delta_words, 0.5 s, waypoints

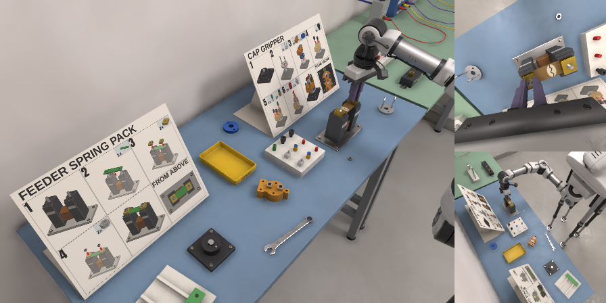R 419 719 1008, 0 100 0, -81 0 -58, 12. Base. Camera 1736, 0 69 72, 100 0 0

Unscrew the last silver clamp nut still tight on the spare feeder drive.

R up 1 away 1 tipaway 0 open 15
